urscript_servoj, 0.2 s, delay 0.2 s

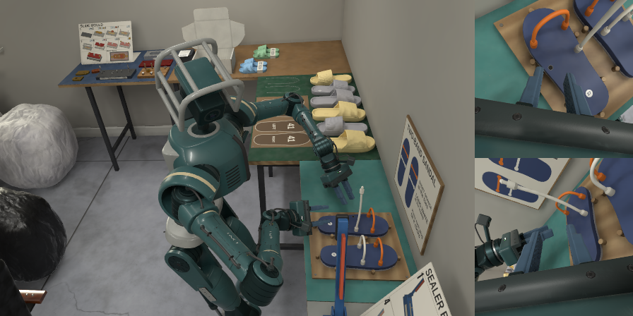R joints 79 38 -116 134 -20 -61 -28, 415 -2 150, 76 59 -28, 21 -62 -76, 36. L joints 68 56 -83 119 54 -53 35, 484 144 99, 49 -36 -79, -58 -82 1, 30. Torso joints 404. Base. Camera 461 -937 1088, -27 76 -60, 96 27 -9
servoj([1.3833, 0.6685, -2.0220, 2.3327, -0.3508, -1.0638, -0.4825]) # right
rq_move(172) # right
servoj([1.1829, 0.9762, -1.4410, 2.0724, 0.9467, -0.9332, 0.6059]) # left
rq_move(185) # left
set_torso([0.404])
set_base([0.000, 0.000, 0.0000])

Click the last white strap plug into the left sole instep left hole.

servoj([1.1332, 0.7569, -1.7981, 2.2560, -0.6900, -0.7914, 0.0566]) # right
servoj([1.1862, 1.2657, -1.4337, 2.1054, 1.1708, -0.8113, 0.3210]) # left
